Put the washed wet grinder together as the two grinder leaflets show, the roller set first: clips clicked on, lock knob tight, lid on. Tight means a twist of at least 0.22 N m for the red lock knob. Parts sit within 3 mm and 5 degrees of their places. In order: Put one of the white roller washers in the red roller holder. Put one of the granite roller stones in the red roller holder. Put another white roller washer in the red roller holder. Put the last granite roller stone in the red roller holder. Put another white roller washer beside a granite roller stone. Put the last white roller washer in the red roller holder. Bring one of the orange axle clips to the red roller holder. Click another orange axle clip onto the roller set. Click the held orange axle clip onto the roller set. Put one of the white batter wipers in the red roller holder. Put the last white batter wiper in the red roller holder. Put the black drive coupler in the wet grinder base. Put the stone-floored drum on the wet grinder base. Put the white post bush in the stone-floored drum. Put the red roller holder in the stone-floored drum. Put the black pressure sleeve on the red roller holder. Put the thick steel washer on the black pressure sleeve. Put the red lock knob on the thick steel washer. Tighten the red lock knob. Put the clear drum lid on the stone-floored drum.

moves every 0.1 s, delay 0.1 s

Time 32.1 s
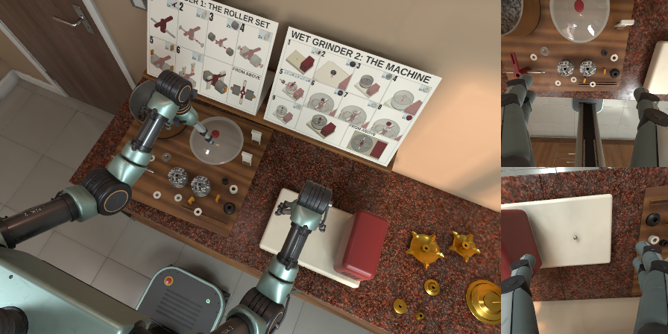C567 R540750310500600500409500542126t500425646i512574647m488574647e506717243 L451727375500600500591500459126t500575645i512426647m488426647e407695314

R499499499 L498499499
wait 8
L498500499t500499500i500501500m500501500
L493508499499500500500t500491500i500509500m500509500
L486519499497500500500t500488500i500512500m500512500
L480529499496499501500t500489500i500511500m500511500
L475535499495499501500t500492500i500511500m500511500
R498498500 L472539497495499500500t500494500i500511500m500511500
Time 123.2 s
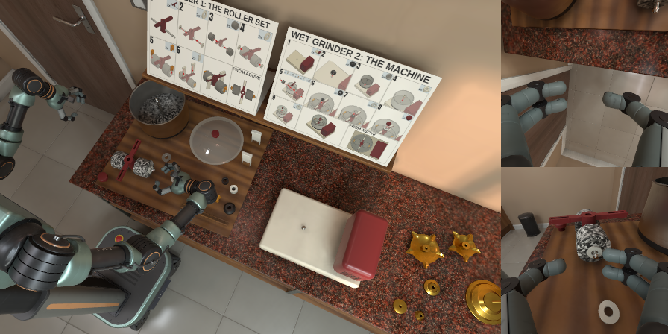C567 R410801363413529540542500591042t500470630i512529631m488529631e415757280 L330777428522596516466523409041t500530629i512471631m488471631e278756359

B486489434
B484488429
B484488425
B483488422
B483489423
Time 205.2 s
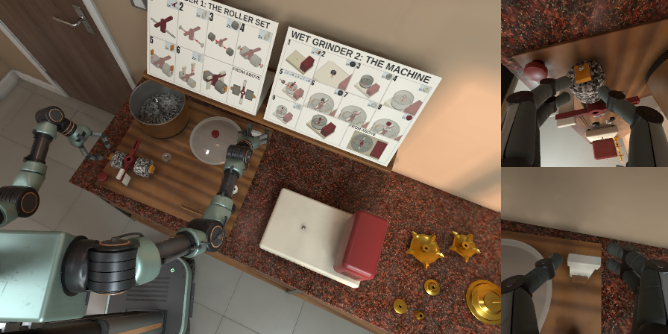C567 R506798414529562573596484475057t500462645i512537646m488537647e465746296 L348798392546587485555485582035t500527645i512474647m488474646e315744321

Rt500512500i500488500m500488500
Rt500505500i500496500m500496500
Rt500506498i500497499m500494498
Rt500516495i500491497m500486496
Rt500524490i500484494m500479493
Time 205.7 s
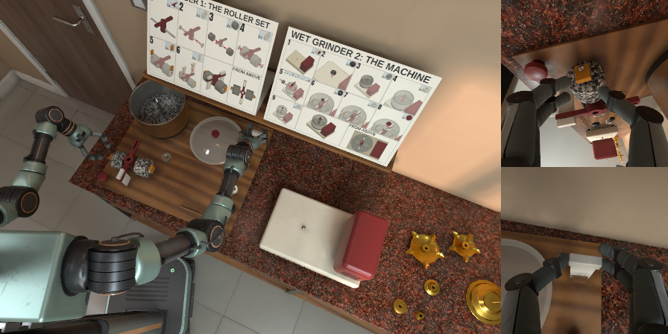C567 R506798414529562573596484475038t500472646i512525646m488529647e465746296 L348798392546587485555485582035t500527645i512474647m488474646e315744321

Rm500478493
Rt500522492i500489497m500473492
Rt500520493i500495499m500471491
Ri500497500m500469490
hold
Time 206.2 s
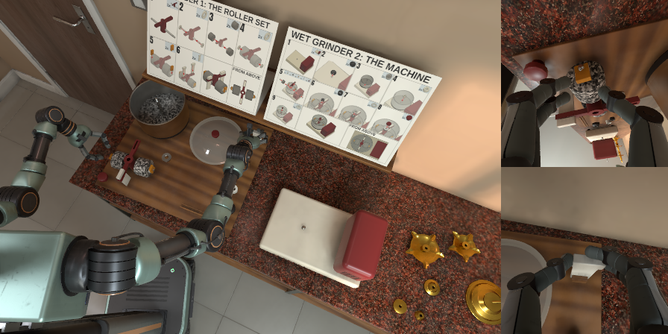C567 R506798414529562573596484475024t500478644i512508641m488532647e465746296 L348798392546587485555485582035t500527645i512474647m488474646e315744321

hold
R499489499
R498479499
R493477502500498499500
R485479507500495500500
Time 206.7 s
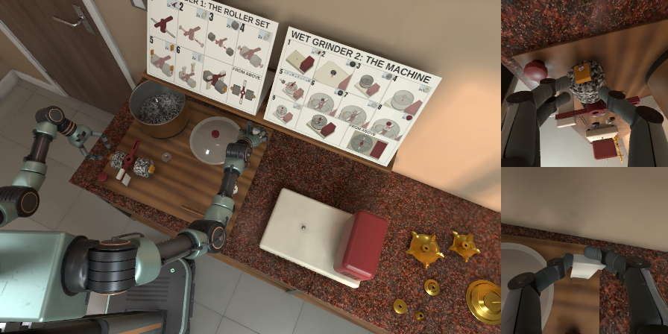C567 R506792414529561573596484475024t500478644i512507641m488532647e466746295 L348798392546587485556485582035t500527645i512474647m488474646e315744321

R474479513499493500500
R465479517499490500500
R458478519499487500500
R455481517499486500500
R452485515500485500500
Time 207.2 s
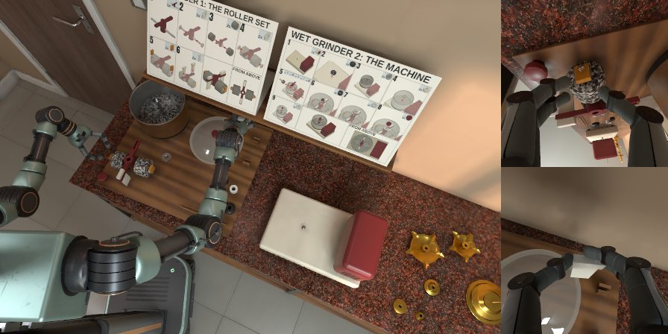C567 R488782423516563576598484493024t500478644i512507641m488532647e463746299 L348798392546587485555485582035t500527645i512474647m488474646e315744321

R450488512501484500500
R449492508501483500500
R447495504500482500500
R447498499500481500500
R448498495500481500500
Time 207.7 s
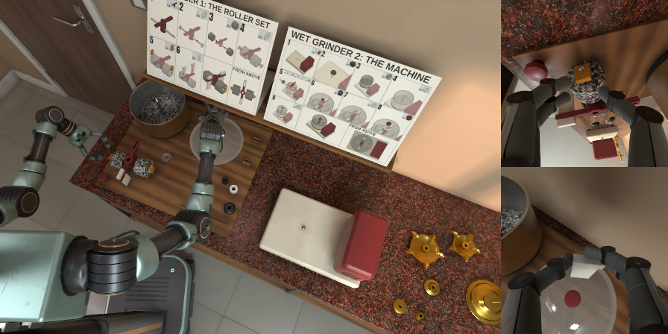C567 R460778428491563578596483524024t500478644i512507641m488532647e455748303 L348798392546587485555485582035t500527645i512474647m488474646e315744321

R449499490500480500500t500518493
R450497485500479501500
R452497480500479501500
R453496476500478500500
R454495473500477500500
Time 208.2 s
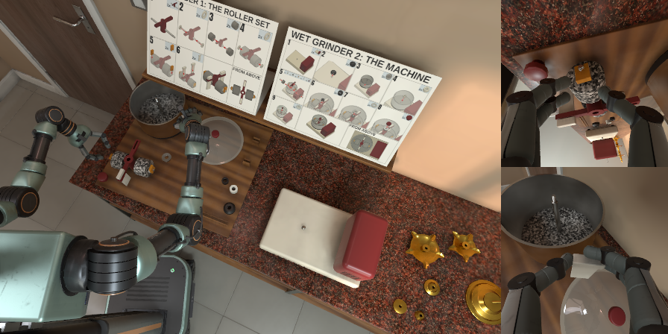C567 R432777420463562569579484558024t500478644i512507641m488532647e448752301 L348798392546587485556485582035t500527645i512474647m488474646e315744321

R456494473500477501500
R454494475499476501500
R452494479500475501500
R451493483500475501500
R452493486500477500500
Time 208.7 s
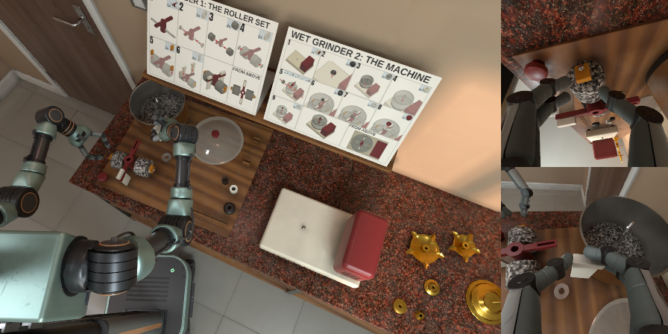C567 R406775406436562545546484587024t500478644i512507641m488532647e441754301 L348798392546587485555485582035t500527645i512474647m488474646e315744321

R455492488500480500500
R463492488500485500500
R473493489500489500500
R481494491500492501500
R490497495500495501500
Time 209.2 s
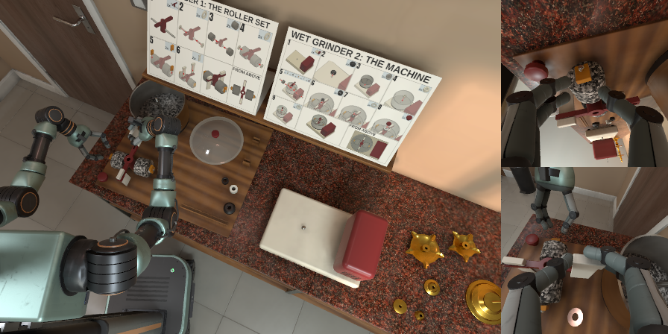C567 R387772400426562525520484597024t500478644i512507641m488532647e428753307 L348798392546587485555485582035t500527645i512474647m488474646e315744321

hold
hold
hold
Rt500517494m500468489
hold
R500500499
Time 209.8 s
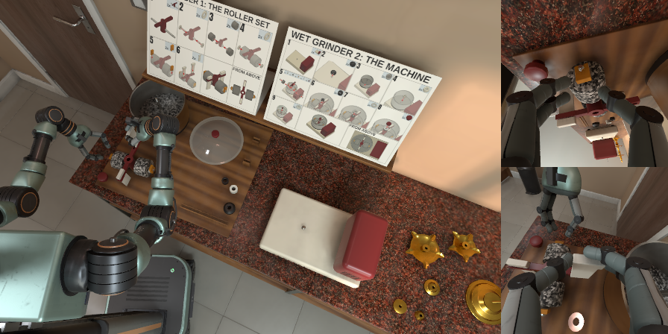C567 R384771399424561522515484598024t500478644i512507641m488532647e426752308 L348798392546587485555485582035t500527645i512474647m488474646e315744321

Rt500520493i500499500m500467489
hold
hold
R500500498
R498501498501501500500
R497502498502501500500
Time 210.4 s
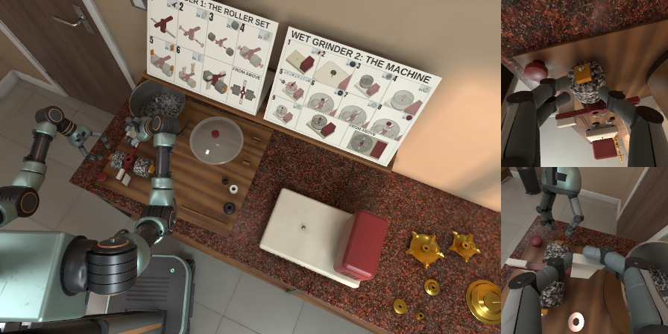C567 R384771399424561522515484597024t500478645i512506641m488531647e427752308 L348798392546587485555485582035t500527645i512474647m488474646e315744321

R496502498502501500500
R496501498502501500500
R496502498502501500500
R497502498502501500500
R497502498
